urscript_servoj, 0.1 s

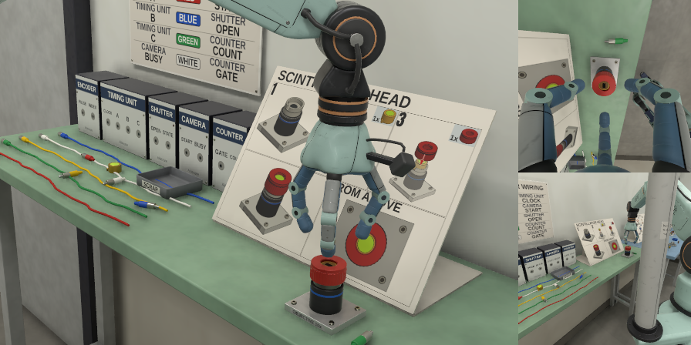R joints 0 46 61 0 66 166, 631 -3 121, 0 1 -100, -97 -23 0, 67, tips 0 -41 146, 36 21 146, -36 21 146. Torso joints 287. Base. Camera 475 -751 460, 7 94 -33, 100 -7 4
servoj([0.0069, 0.8022, 1.0641, 0.0071, 1.1505, 2.9022])
rq_move(136)
set_thumb([0.000, -0.041, 0.146])
set_index([0.036, 0.021, 0.146])
set_middle([-0.036, 0.021, 0.146])
set_torso([0.287])
set_base([0.000, 0.000, 0.0000])

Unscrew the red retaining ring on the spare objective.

servoj([0.0032, 0.8160, 1.0579, -0.0033, 1.1509, 2.9225])
rq_move(135)
set_index([0.036, 0.021, 0.147])
set_middle([-0.036, 0.021, 0.147])
